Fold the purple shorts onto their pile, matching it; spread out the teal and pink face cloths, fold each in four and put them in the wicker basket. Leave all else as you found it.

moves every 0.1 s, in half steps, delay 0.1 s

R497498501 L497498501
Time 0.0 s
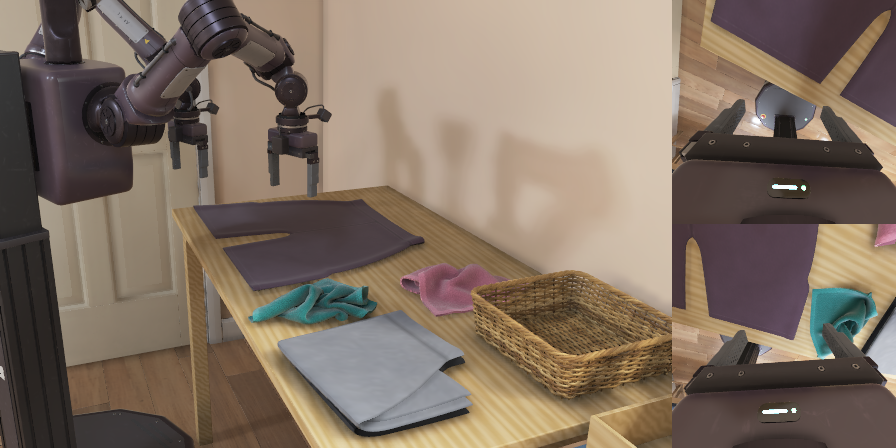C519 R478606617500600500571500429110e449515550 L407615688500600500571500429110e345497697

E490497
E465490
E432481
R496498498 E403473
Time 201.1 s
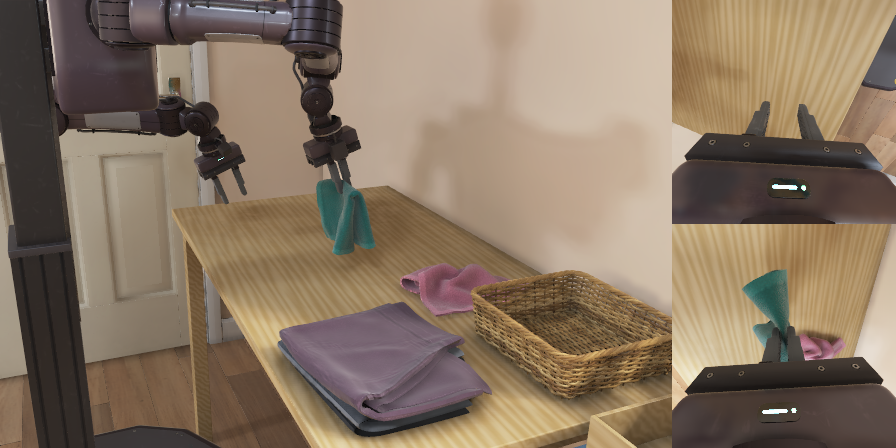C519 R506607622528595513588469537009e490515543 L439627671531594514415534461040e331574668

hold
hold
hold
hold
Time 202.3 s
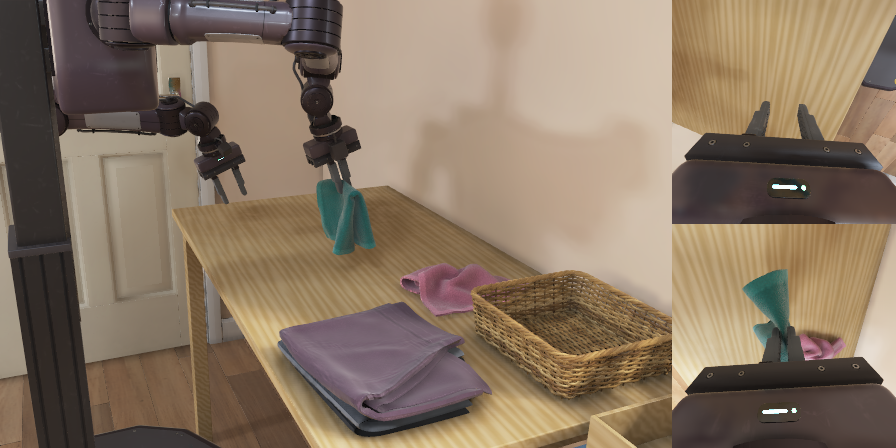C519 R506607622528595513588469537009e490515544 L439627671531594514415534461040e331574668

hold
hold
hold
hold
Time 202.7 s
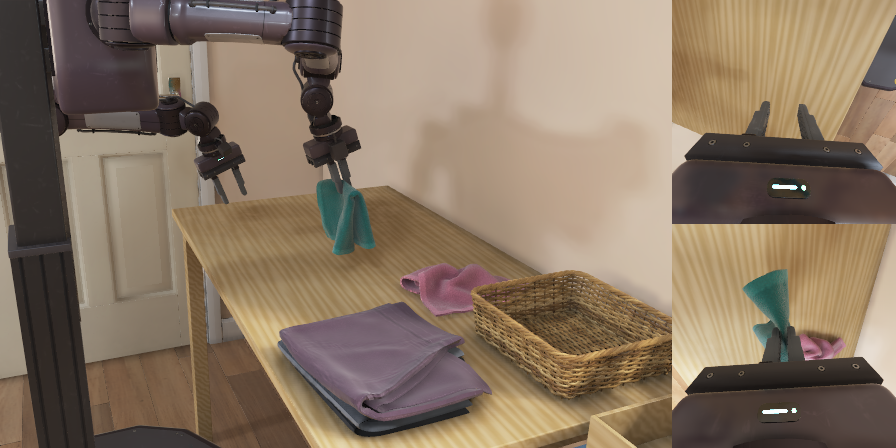C519 R506607622528595513588469537009e490515544 L439627671531594514415534461040e331574668

hold
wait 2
R499498497501498498500 L500498500
R507492490498488499500 L507496505
R517486481494478499500 L513494510
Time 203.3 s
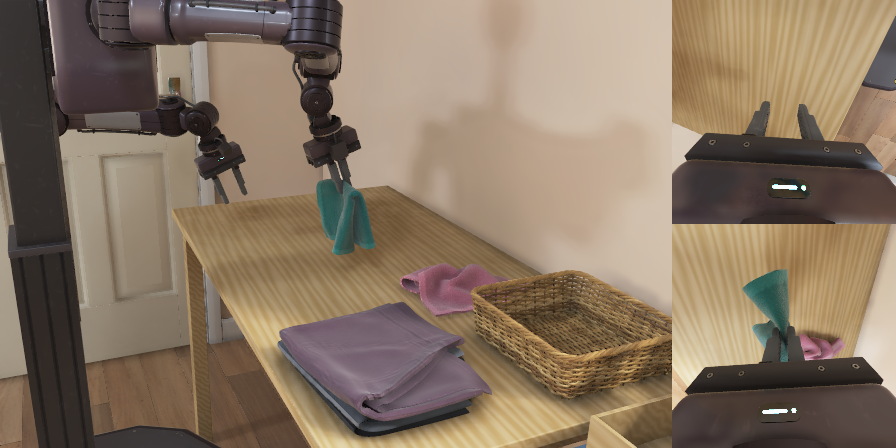C519 R506607621528595513587469539009e490515543 L439627672531594514415534461040e331574668

R523484477492476499500 L517494512
R523484477492476499500 L519492512
R519484480492474499500 L517492512500502500500
R521484481493474497500 L514492513
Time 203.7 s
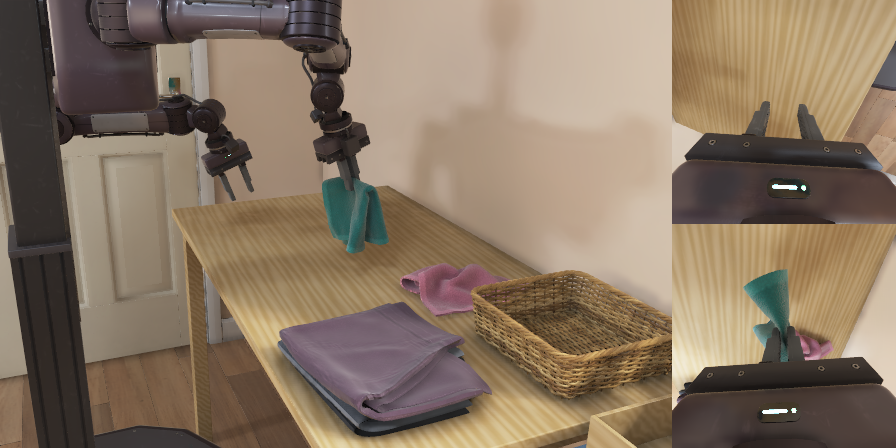C519 R511604617526596512578472555009e489512539 L443625674531594514415534461040e335577662

R521484481492476499500 L515490511
R521486481492476499500 L515490511
R521486481494476499500 L512490512500502500500
R521486481494476499500 L512490512
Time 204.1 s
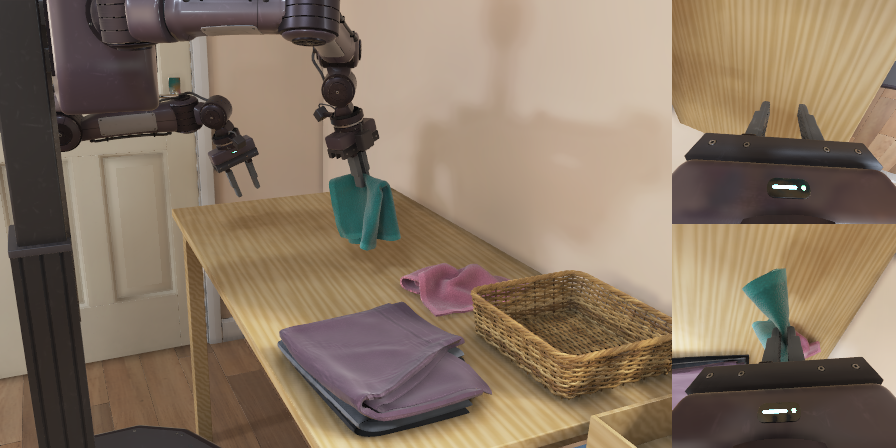C519 R517601613525596512566474571009e489509536 L447623677531594514414534461040e340580657

R521488481492474499500 L513490510
R520488483492474499500 L513490510
R520490483492476499500 L513490510500502500500
R520490483492476499500e499484502 L512488512
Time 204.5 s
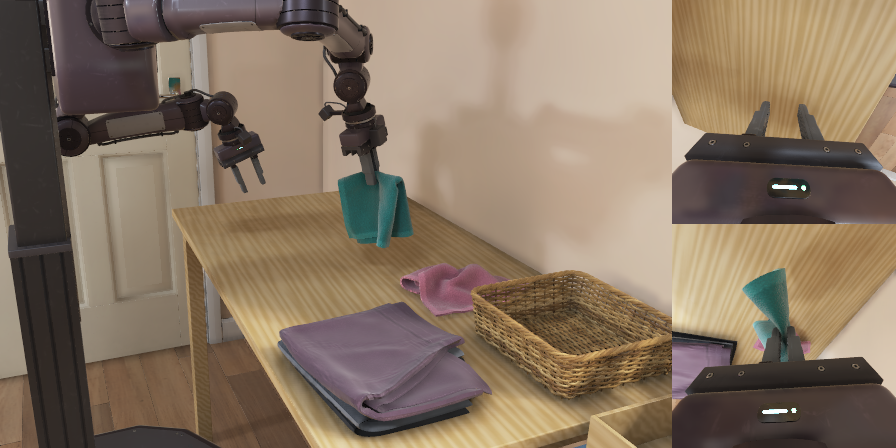C519 R522598609523597511551478583009e488507534 L450621679531594514414534462040e345582653

R520490483493474497500 L511488509
R520492483493474497500 L509490508
R519494482493476501500 L509488510
R520492483495476502500 L509488508501500498500
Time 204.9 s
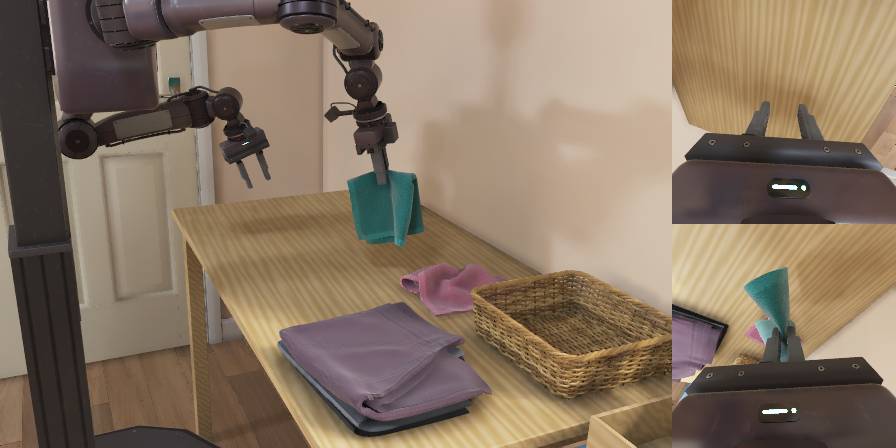C519 R527597605522597510534483592009e488504533 L453619682531594513414534463040e350583651

R520494483495474502500 L509488508
R520496484494474504500 L509486508
R521494485492474503500 L508486508
R521494485493474501500 L508486508501500498500
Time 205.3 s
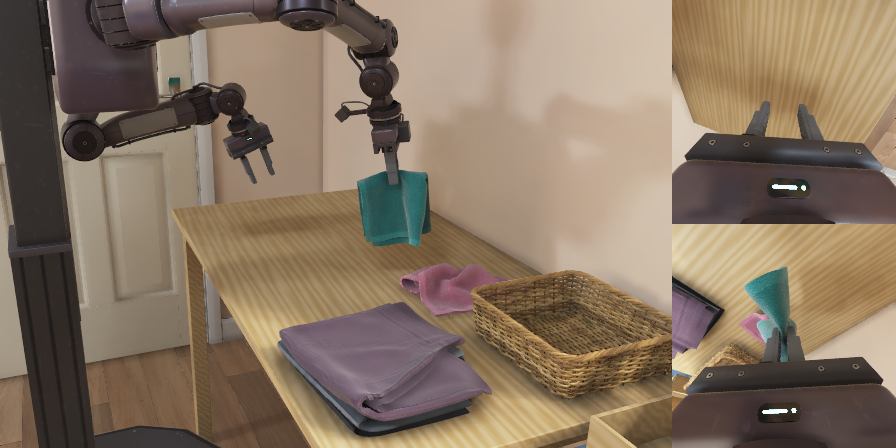C519 R532596601517598509516488598009e487503533 L456616684532594514414535463040e354584650

R521494485495474502500 L508486508
R521494485494474504500 L508486508
R521494485494474504500 L508484508501500498500
R521494487495476502500 L508484508
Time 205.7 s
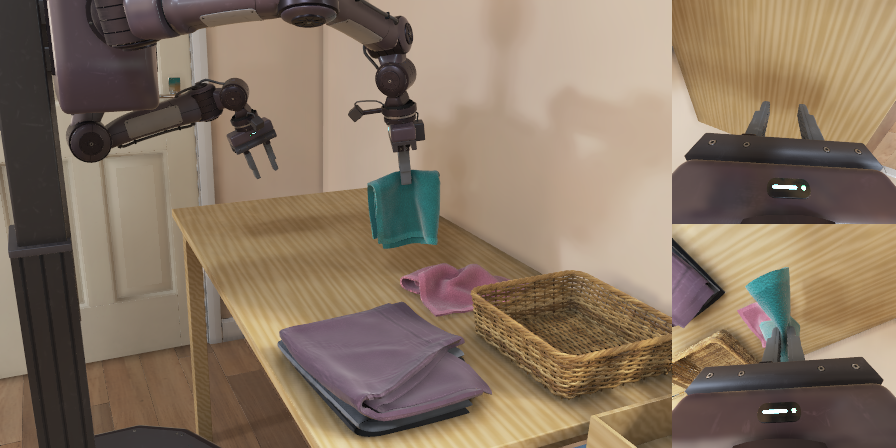C519 R538595598513599508497493600009e488501535 L458614685533593514414536463040e358585649

R521496487495474502500 L506484507
R521496487493474501500 L504484506501500498500
R523494488493474501500 L506484507
R522494490494474504500 L504484506
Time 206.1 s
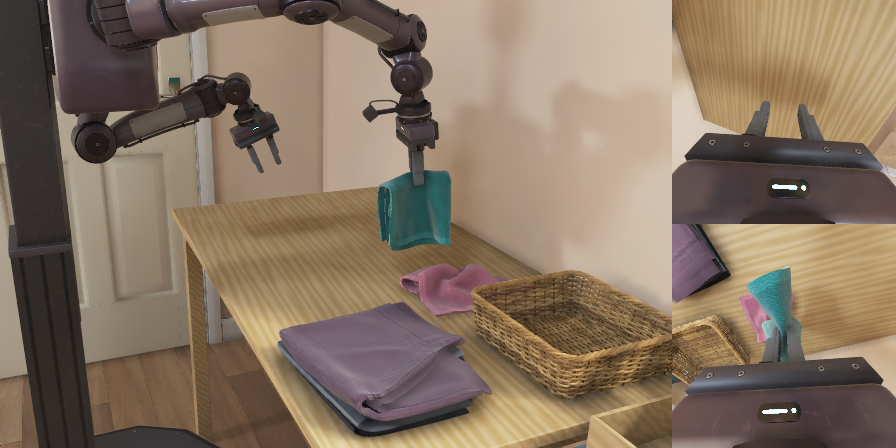C519 R543595595510599505478497598009e488500538 L460610687534593515414537464040e361585648

R522496490494474504500 L504482506
R520498489495476502500 L505482504501500498500
R512498492496486500500 L501490503
R502498496498496499500
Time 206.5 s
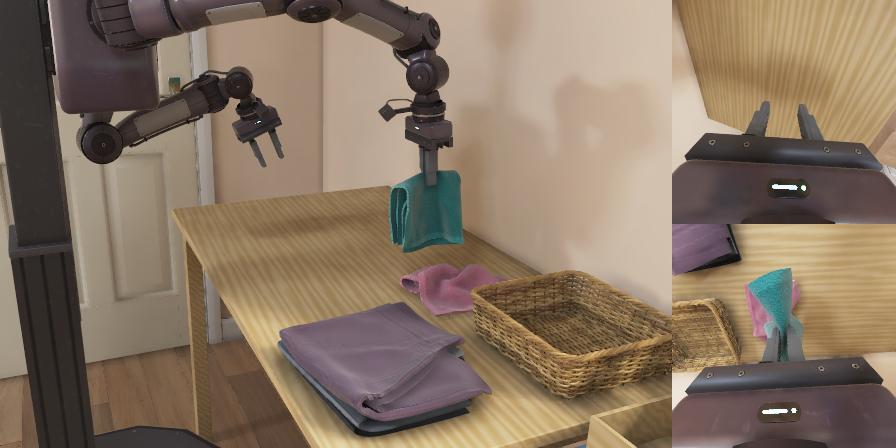C519 R548594592506600503461500592009e489500544 L461607688534593515415537464040e364586647

hold
hold
hold
hold
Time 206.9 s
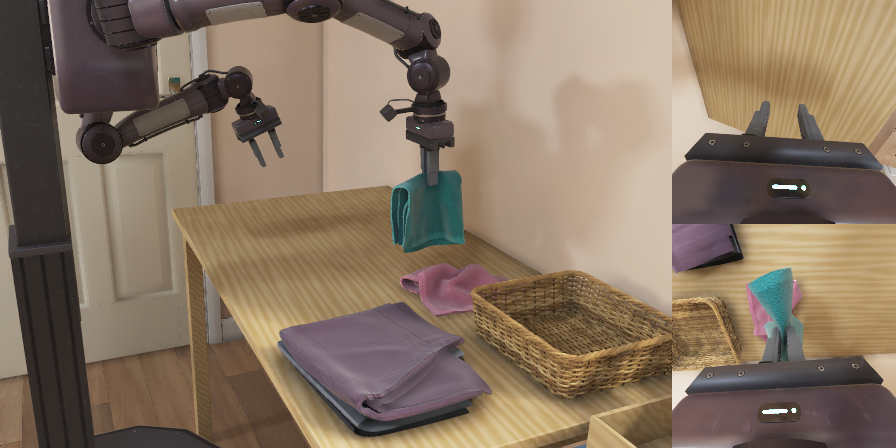C519 R548594592507600503461500592009e489500545 L461607688534593515415538464040e364586647

hold
L497500501
hold
hold
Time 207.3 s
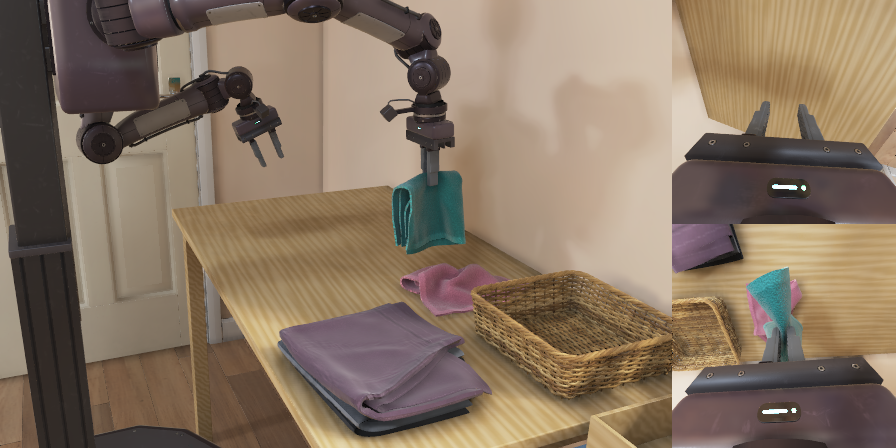C519 R549594592506600503461500592009e489500545 L461607688534593515415537464040e364586647

hold
hold
hold
B501497500
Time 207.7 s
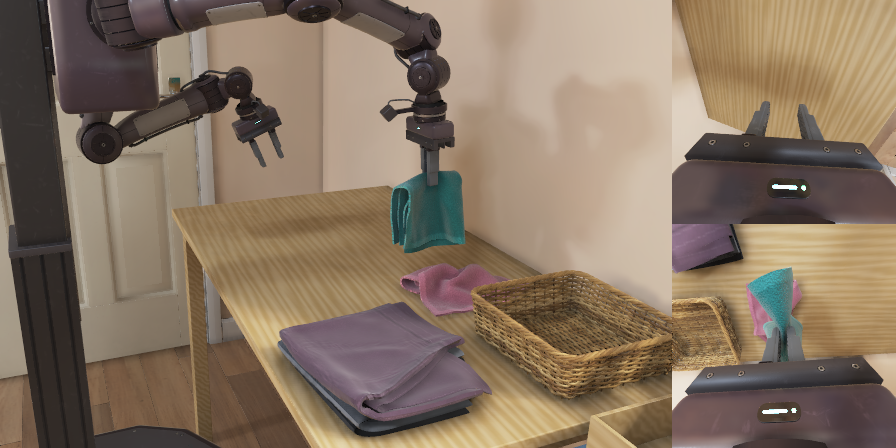C519 R549594592507600503461500592009e489500545 L461607688534593515415537464040e364586647

B503490500
B505481500
B507472500
B509465501
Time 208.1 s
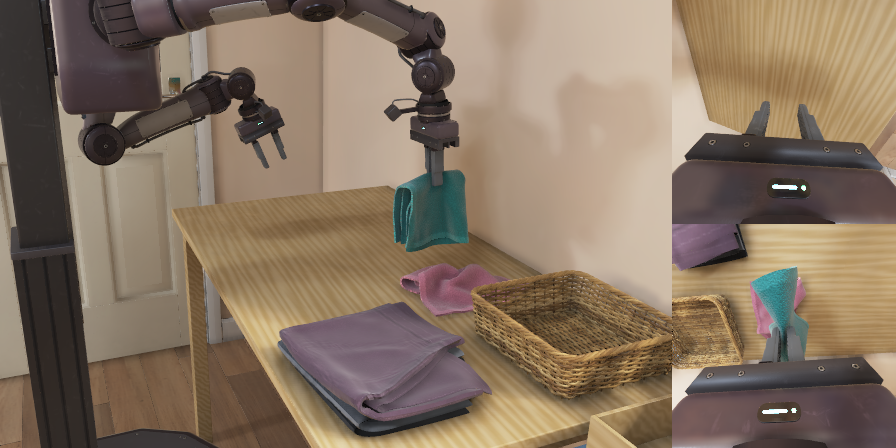C519 R551594589507600502461501592009e492500542 L464607684535593514415538463040e367586644

B511458501
B513453500
B514448500
B515444501
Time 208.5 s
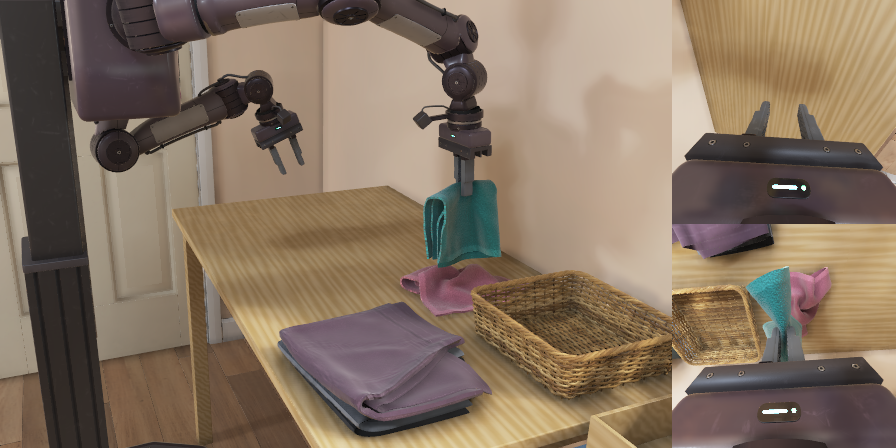C519 R564594572507600503461500592009e503500527 L477607668534593515415537464040e378586629

B515442501
B516441501
B516440500
B516440500
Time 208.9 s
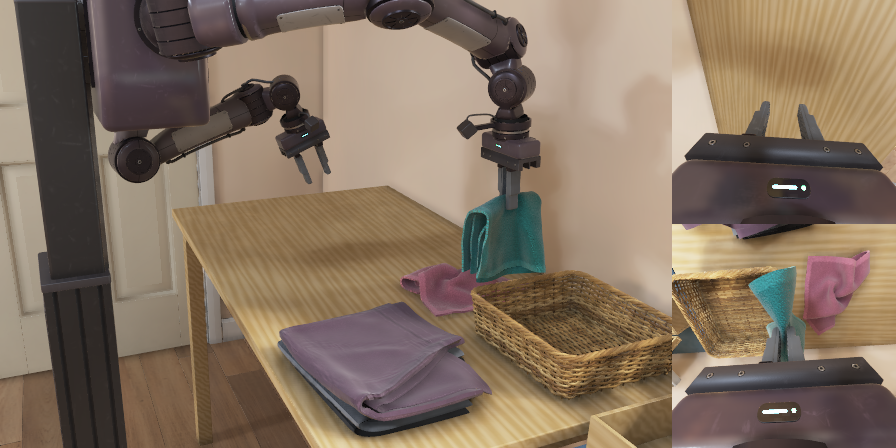C519 R581594551507600503460500592009e520500507 L493607647534593515415538463040e394586608

B515442501
B514446501
R495496502 B513451500
B512456500
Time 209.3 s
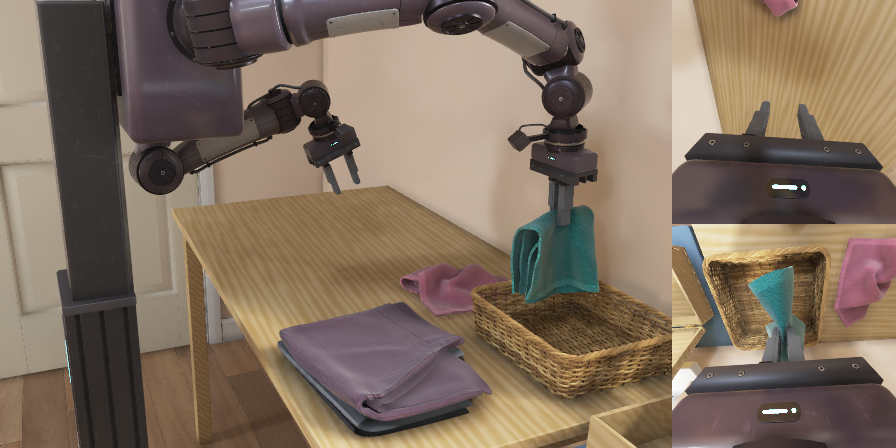C519 R598595531506600503460500592009e536500486 L510607626534593515415537463040e411586587

B510462501
B508469501
B506477500
B504485500
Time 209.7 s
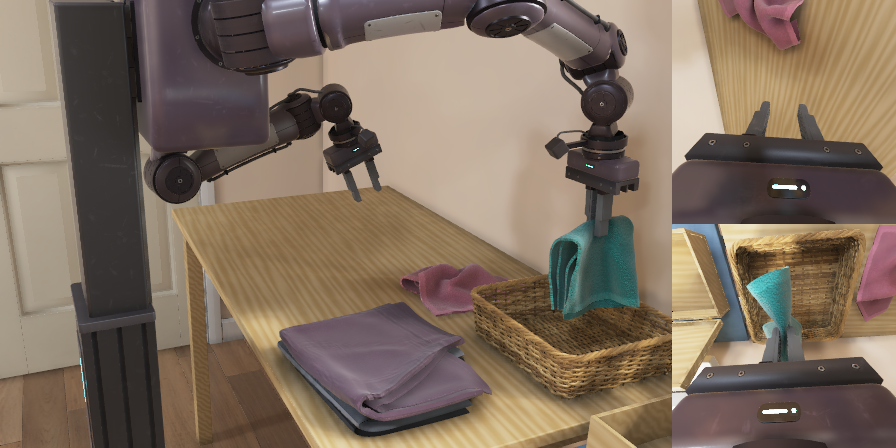C519 R608594518506600503460500592009e547500472 L519607613534593515415537463040e422586573

B502493500
hold
hold
hold
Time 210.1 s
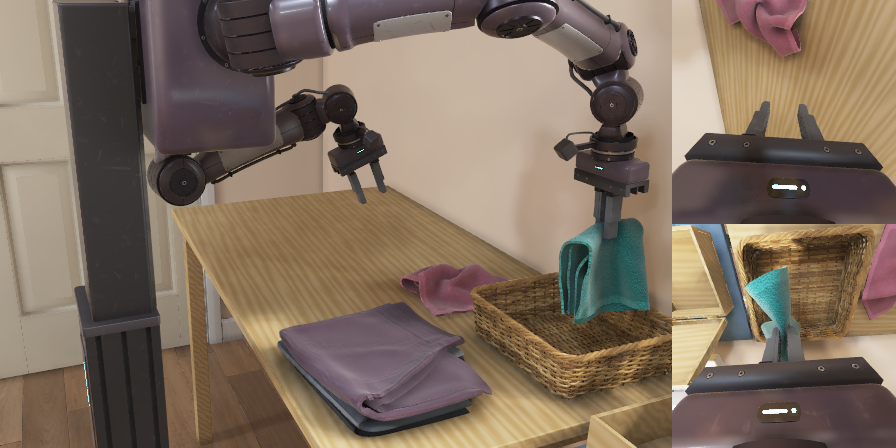C519 R609594516506600503460500592009e550500469 L521607611534593515415537463040e424586569

hold
hold
hold
hold
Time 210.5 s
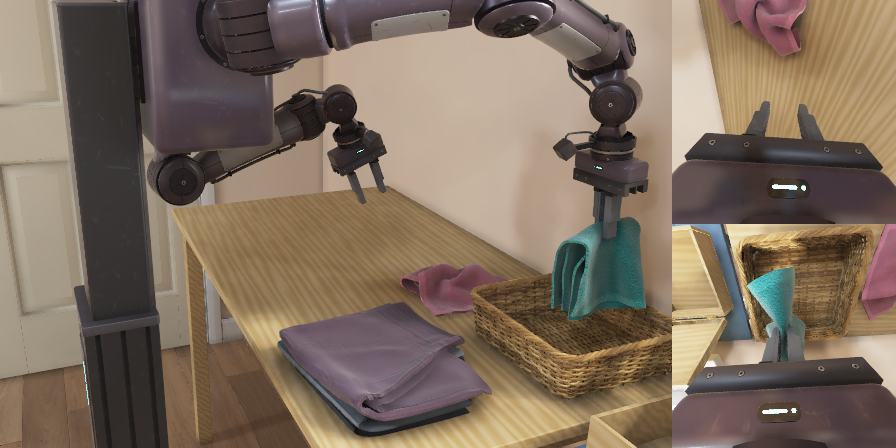C519 R609594516506600503460500592009e550500469 L521607611534593515415537463040e424586570

hold
hold
hold
hold
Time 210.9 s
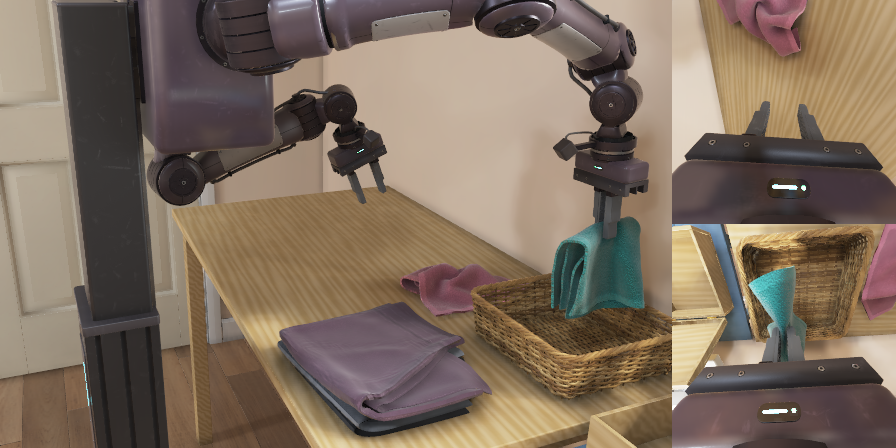C519 R609594516507600503460500592009e550500469 L521607611534593515415537463040e424586570

hold
hold
hold
hold
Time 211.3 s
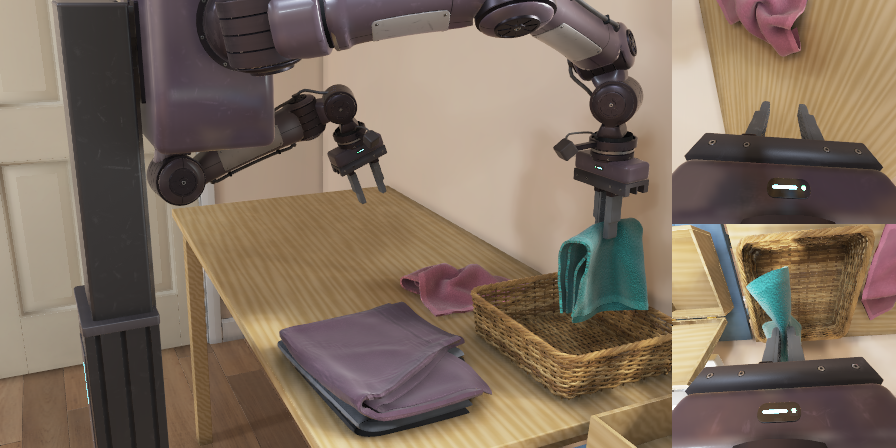C519 R609594516506600503460500592009e550500469 L521607611534593515415537463040e424586570

hold
hold
hold
hold
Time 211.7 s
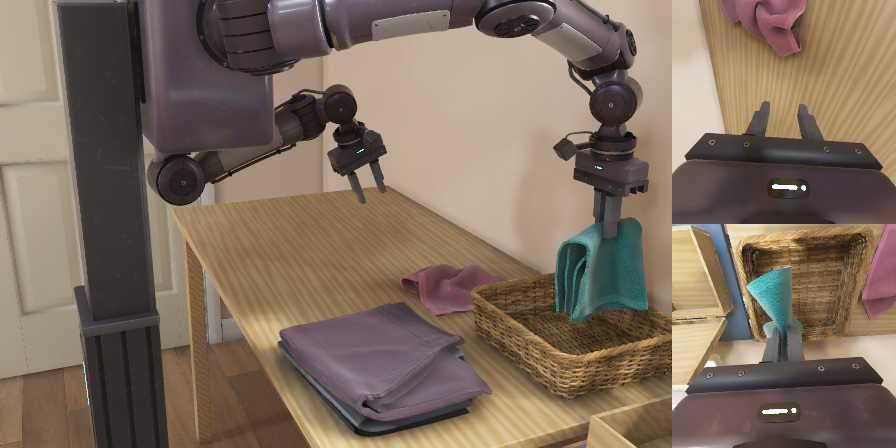C519 R609594516506600503460500592009e550500469 L521607611534593515415537463040e424586570

hold
hold
hold
hold
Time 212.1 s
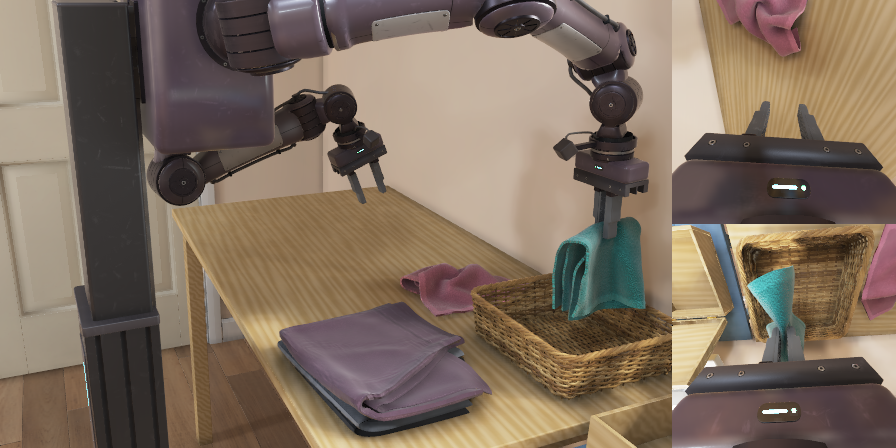C519 R609594516506600503460500592009e550500469 L521607611534593515415537463040e424586570

hold
hold
hold
hold
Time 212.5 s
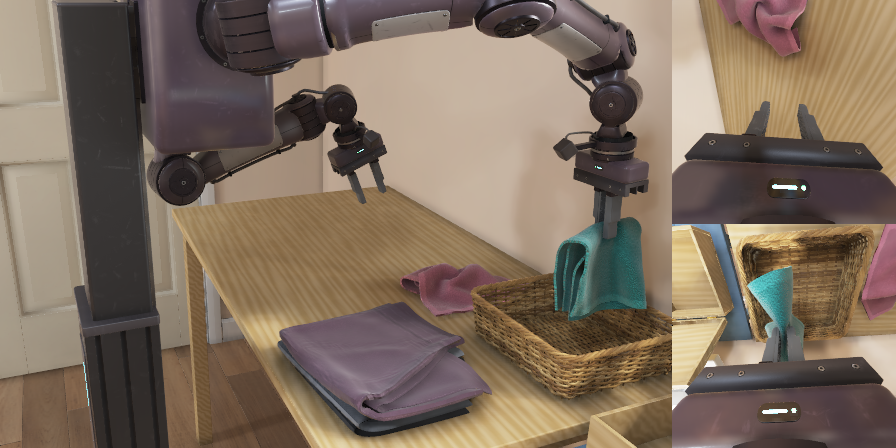C519 R609594516506600503460500592009e550500469 L521607611534593515415537463040e424586570

hold
hold
hold
hold
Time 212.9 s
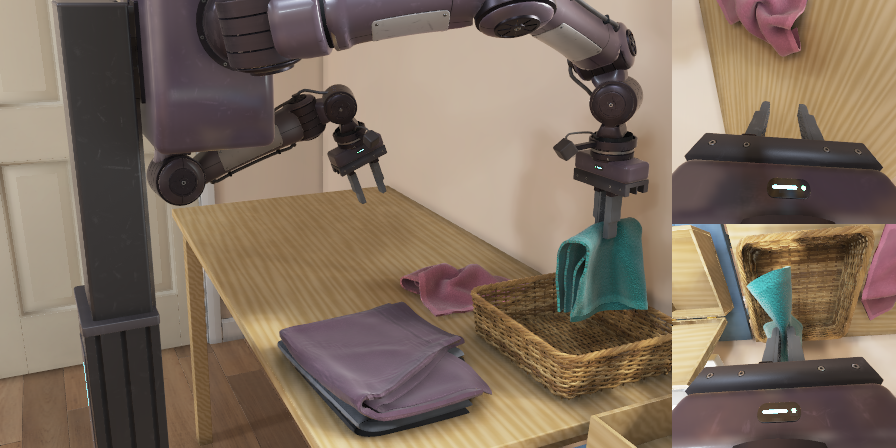C519 R609594516506600503460500592009e550500469 L521607611534593515415537463040e424586570

hold
hold
hold
hold
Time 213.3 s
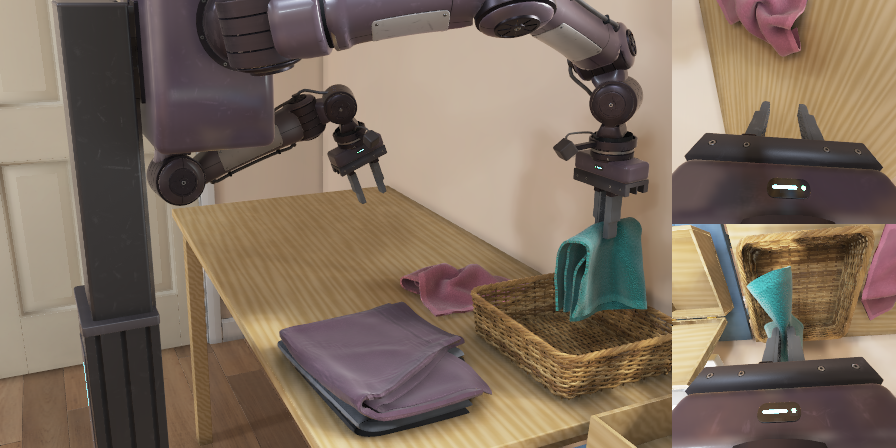C519 R609594516506600503460500592009e550500469 L521607611534593515415537463040e424586570

hold
hold
hold
hold
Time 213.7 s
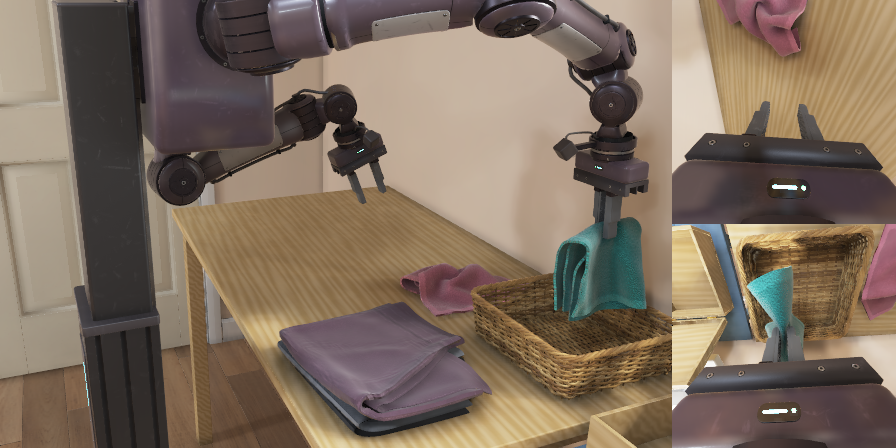C519 R609594516506600503460500592009e550500469 L521607611534593515415537463040e424586570

R496504500e501510507 L497506501e505506504
R496518500e501524507 L497520501e505520504
R498534499e500538509 L498534499e505534504
R498546499e500546509 L498546499e501540507
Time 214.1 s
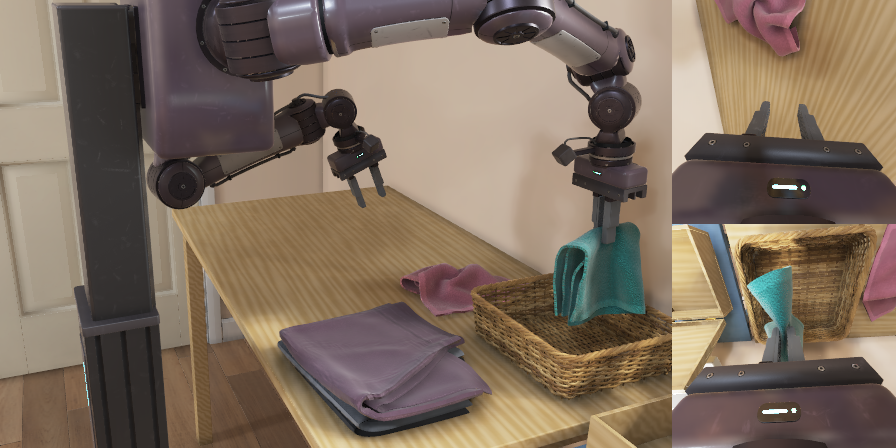C519 R609598516507600503460500592009e550502469 L521610611534593515415537463040e424587570

R497546501e500546509 L497548501e499540506
R497540501e501544507 L497540501e503540503
R496536498e501542507 L498536499e506540502
R496534498e499540506 L498534499e507540503
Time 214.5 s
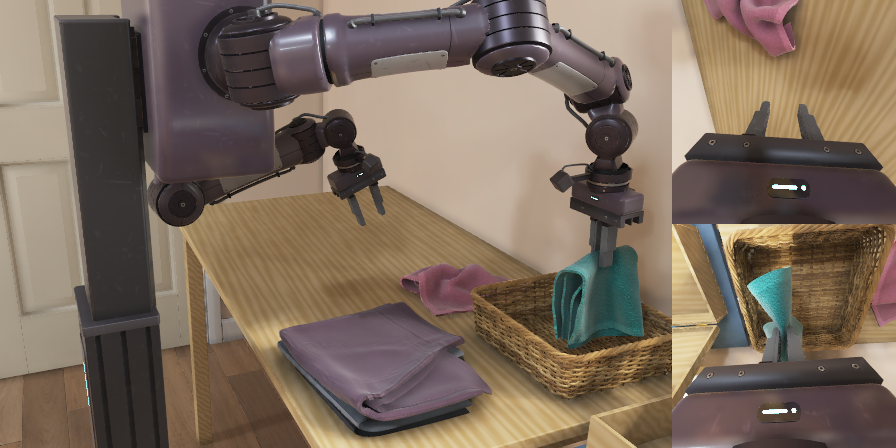C519 R609608516506600503460500592009e550511469 L521620611534593515415537463040e423596571

R498528499e499536506 L498528499e511540500
R497514501e499526506 L497516501e512532497
L497504501
hold
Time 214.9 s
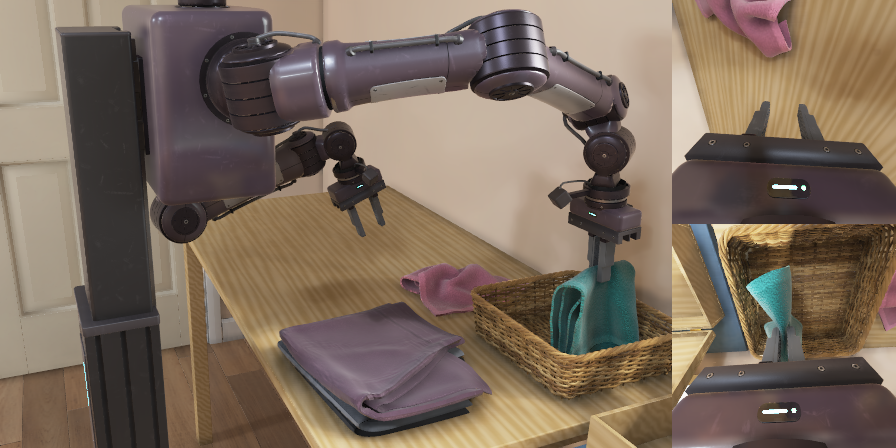C519 R609613516507600503460500592009e550519469 L521626611534593515415538463040e424604570

hold
hold
hold
hold
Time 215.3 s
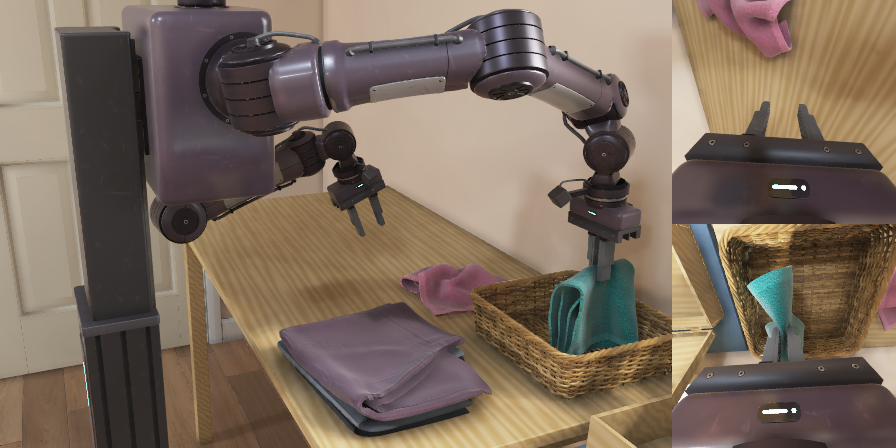C519 R609613516507600503460500592009e550519469 L521626611534593515415538463040e424604570

hold
R496498498
hold
hold
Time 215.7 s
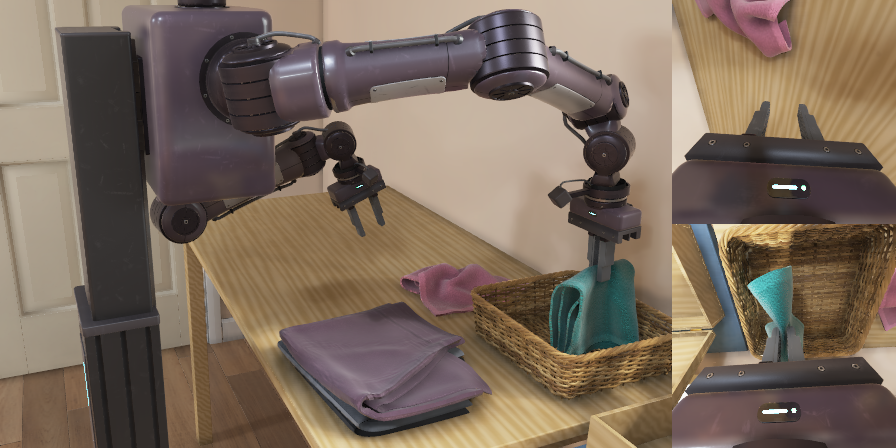C519 R609613516506600503460500592009e550519469 L521626611534593515415537463040e424604570

R500508496
R502522490498498504500
R502528490
R500528496498500504500
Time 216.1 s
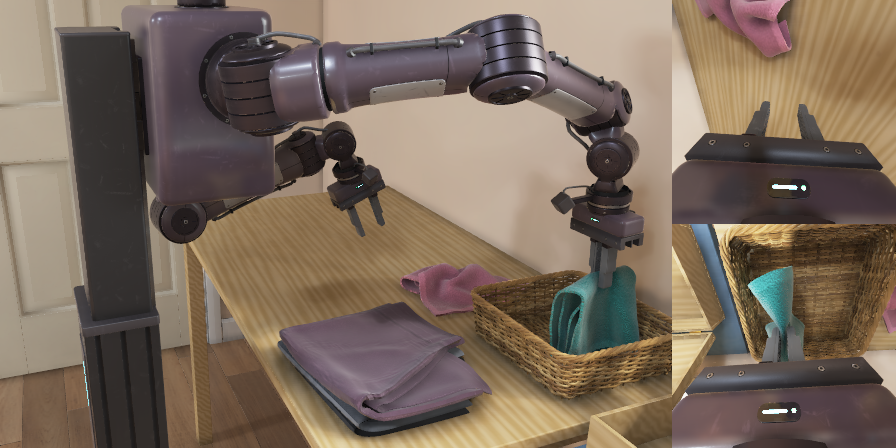C519 R610616515505600502460500592009e550520470 L521626611534593515415537463040e424604570

R496524505497500503500
R491522511
R488520519497498501500
R485520524497500501500
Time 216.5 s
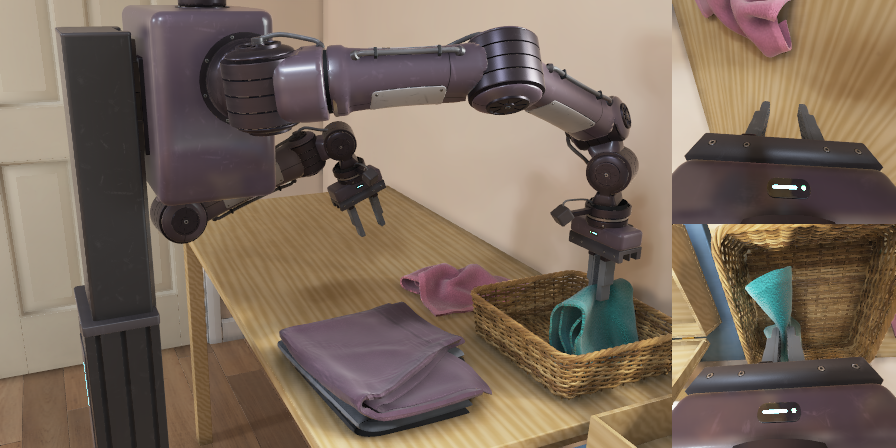C519 R609622516503600500460501592009e551524474 L521626611534593515415537463040e424604570

R485520529496500500500
R484524532494498499500
R481526533494498499500
R481524533
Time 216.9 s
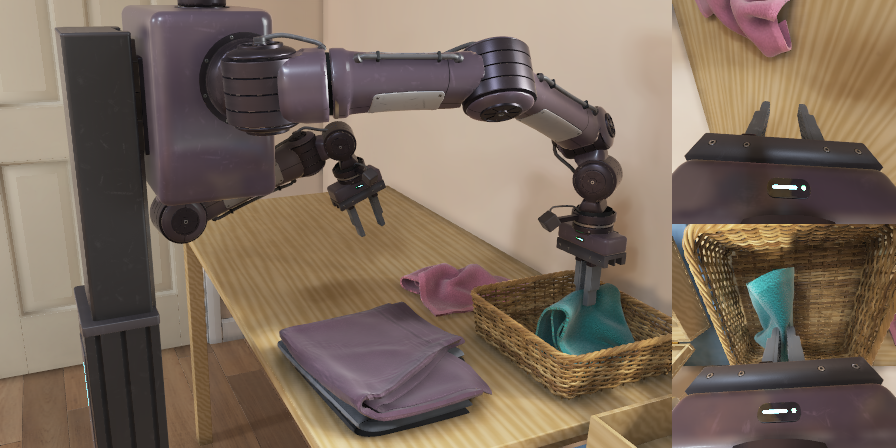C519 R606628523502600497460504591009e551528481 L521626611534593515415537463040e424604570

R483524530496500498500
R485524529
R484524526498500499500
R485522524498500499500
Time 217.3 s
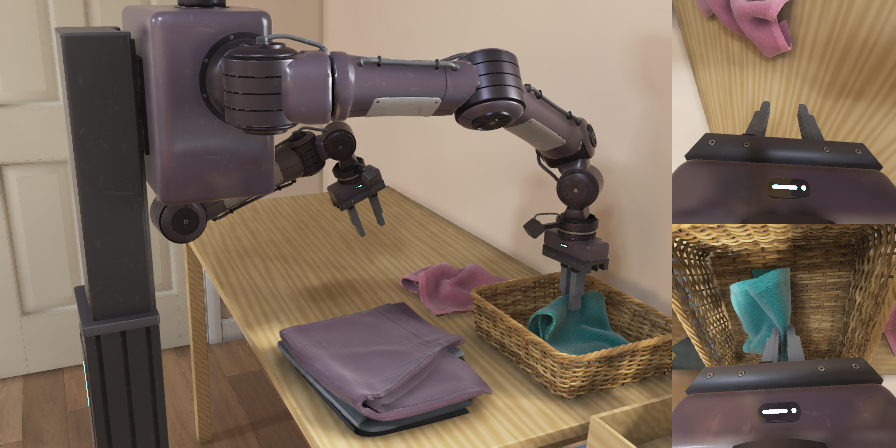C519 R604633530502600495460506591009e549532488 L521626611534593515415537463040e424604570

R486522522
R489520521
R487522520498500499500
R487522520
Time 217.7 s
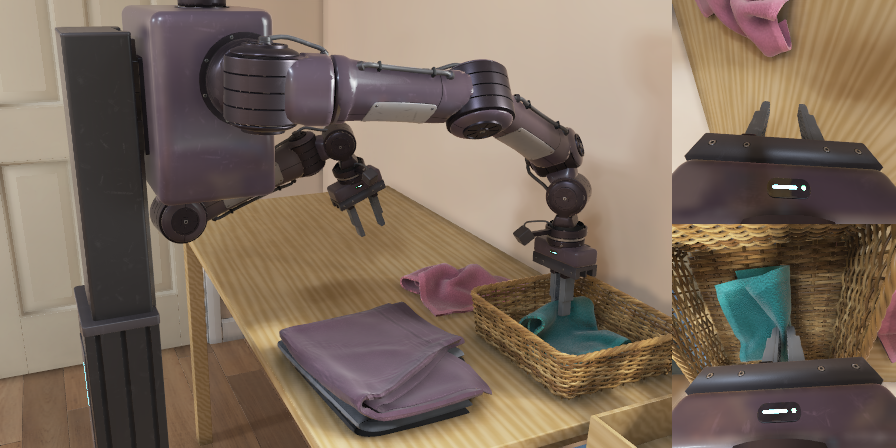C519 R601639535502600494460506592009e548536494 L521626611534593515415537463040e424604570

R488520519
R488520517497500497500
R489520515
R490520513498498499500
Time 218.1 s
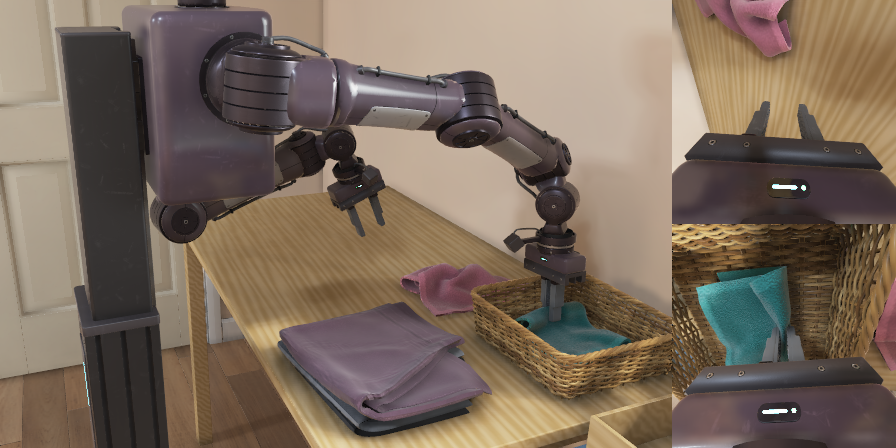C519 R599644540504600492461508592009e545541500 L521626611534593515415537463040e424604570

R493512506
hold
hold
hold
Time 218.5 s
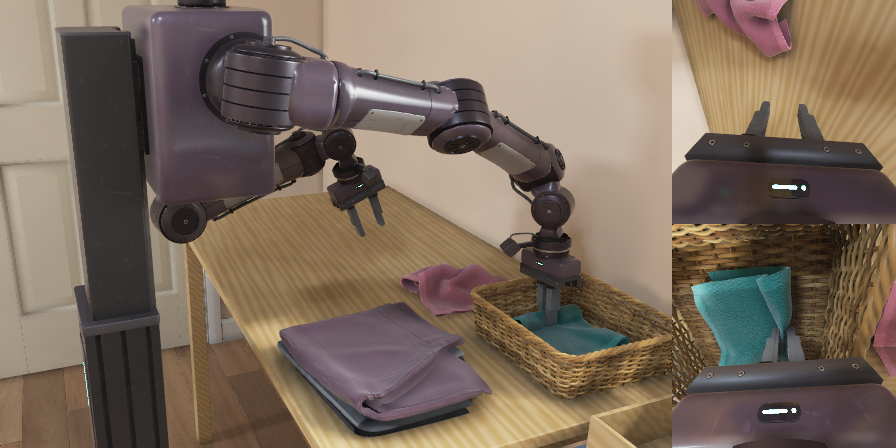C519 R599646542503600492460509591009e543544504 L521626612534593515415537463040e424604570

hold
hold
R494496493
hold
hold
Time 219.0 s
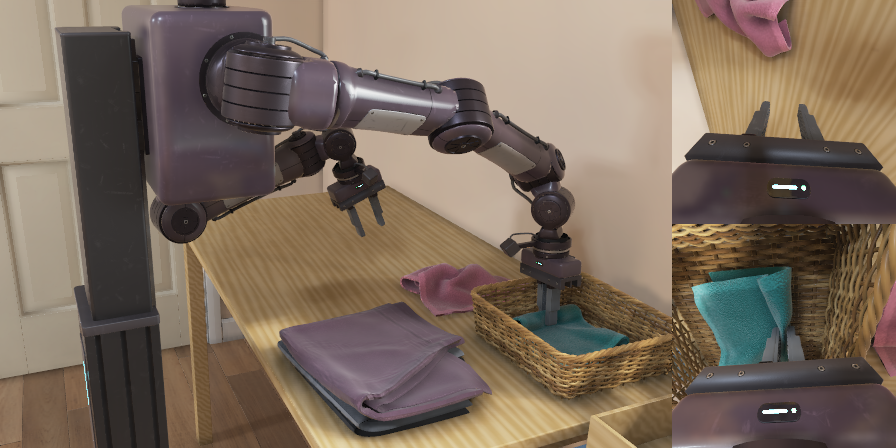C519 R599646541504600492460509591009e543544504 L521626612534593515415537463040e424604570

hold
hold
Re491520511
Re487528514
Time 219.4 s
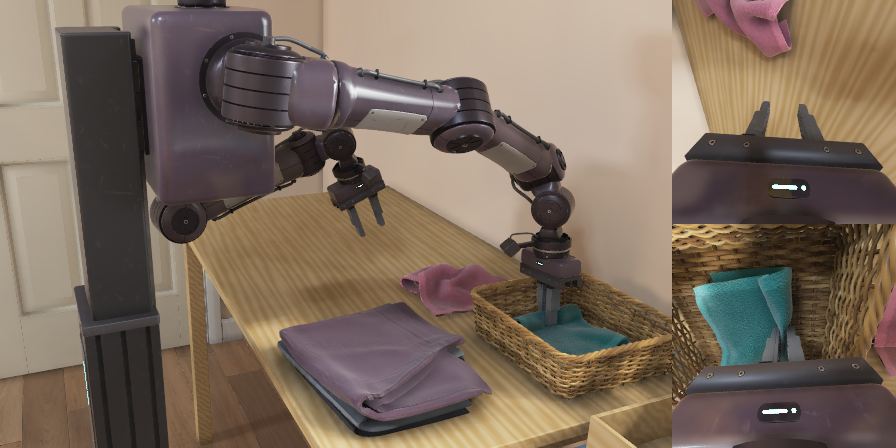C519 R599646541504600492460509591009e543543503 L521626612534593515415537463040e424604570

Re487528516
Re487524516
Re486522518
Re484518521
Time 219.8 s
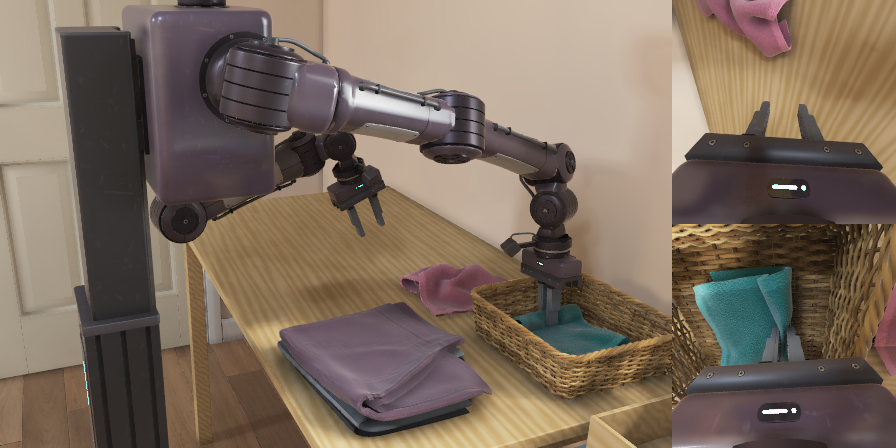C519 R599646541503600492460509591009e542548505 L521626611534593515415537463040e424604570

Re484514521
hold
Re488506517
hold
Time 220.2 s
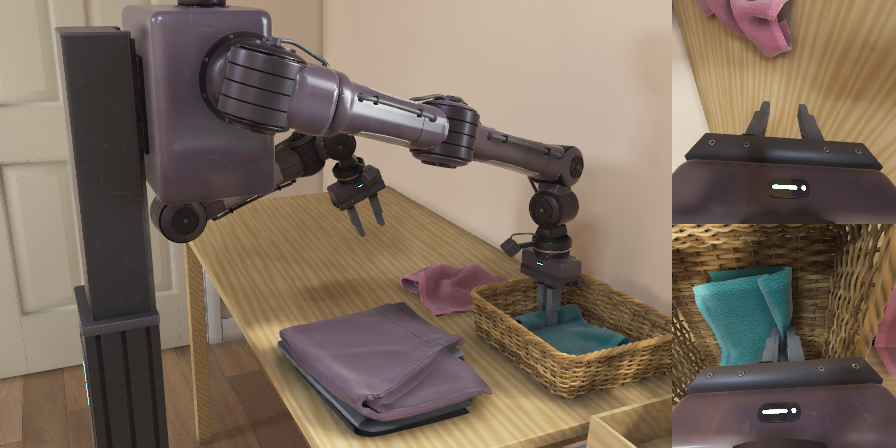C519 R599646541503600492460509591009e539551507 L521626612534593515415537463040e424604570

hold
Re505506485
Re510508476
Re509512475
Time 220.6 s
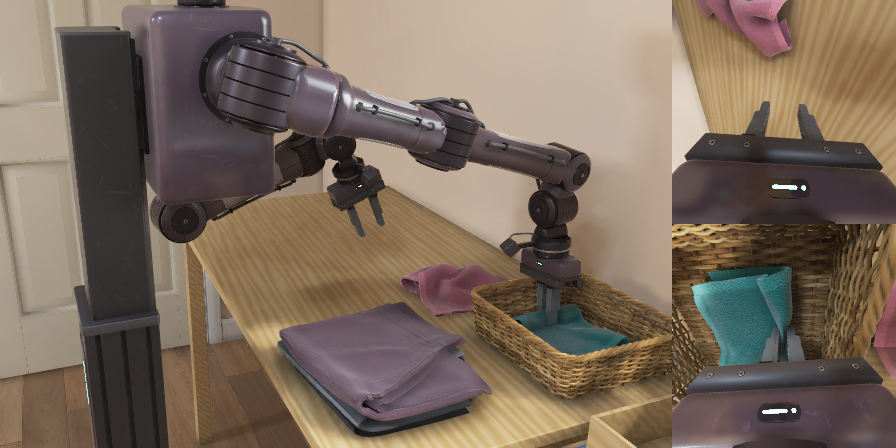C519 R599646541504600492460509591009e539552508 L521626612534593515415537463040e424604570

Re504514480
Re503514484
Re500516485
Re497518486
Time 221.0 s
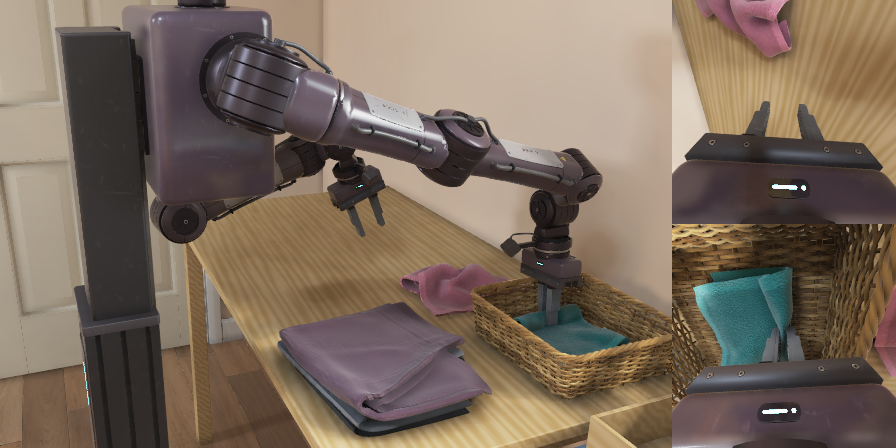C519 R599646541503600492460509591009e541555502 L521626611534593515415537463040e424604570

Re497520488
Re496520489
Re491526490
Re489528491
